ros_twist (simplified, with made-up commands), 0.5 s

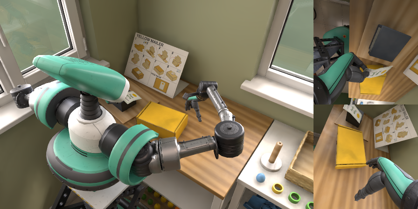R 517 -141 967, -9 -18 -98, 44 87 -20, 96, tips 15 -13 123, 21 106 124, 4 106 125, -13 107 122, -28 104 102. L 412 241 945, 66 -65 -37, 35 -17 92, 0, tips 14 -43 123, 17 -51 125, 6 -45 63, -10 -42 56, -22 -42 51. Base. Camera -333 -578 1886, 58 46 -67, 61 -79 -1

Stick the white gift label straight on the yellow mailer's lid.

right_twist: {linear: {x: 0.000, y: 0.000, z: 0.000}, angular: {x: 0.00, y: 0.00, z: 0.00}}
right_gripper: {position: 0.096}
right_thumb: {thumb_x: 0.000, thumb_y: 0.000, thumb_z: 0.000}
right_index: {index_x: 0.000, index_y: 0.000, index_z: 0.000}
right_middle: {middle_x: 0.000, middle_y: 0.000, middle_z: 0.000}
right_ring: {ring_x: 0.000, ring_y: 0.000, ring_z: 0.000}
right_little: {little_x: 0.000, little_y: 0.000, little_z: 0.000}
left_twist: {linear: {x: 0.011, y: -0.097, z: 0.013}, angular: {x: 0.01, y: 0.04, z: 0.05}}
left_gripper: {position: 0.000}
left_thumb: {thumb_x: 0.000, thumb_y: 0.000, thumb_z: 0.000}
left_index: {index_x: 0.000, index_y: 0.000, index_z: 0.000}
left_middle: {middle_x: 0.000, middle_y: 0.000, middle_z: 0.000}
left_ring: {ring_x: 0.000, ring_y: 0.000, ring_z: 0.000}
left_little: {little_x: 0.000, little_y: 0.000, little_z: 0.000}
cmd_vel: {linear: {x: 0.000, y: 0.000}, angular: {z: 0.000}}
